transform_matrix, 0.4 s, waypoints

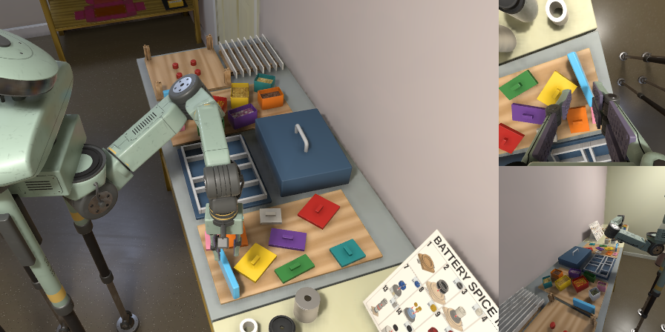R 573 -151 139, 0 1 -100, -100 5 0, 33. Base. Camera 601 -815 1082, 3 71 -70, 100 -5 -1
matrix: -0.053 -0.999 0.002 0.573 -0.999 0.053 0.007 -0.151 -0.007 -0.002 -1.000 0.139; gripper: 0.033
base: 0.000 0.000 0.000

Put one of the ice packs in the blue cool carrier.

matrix: 0.333 -0.943 -0.002 0.571 -0.943 -0.333 0.006 -0.151 -0.006 -0.001 -1.000 0.107
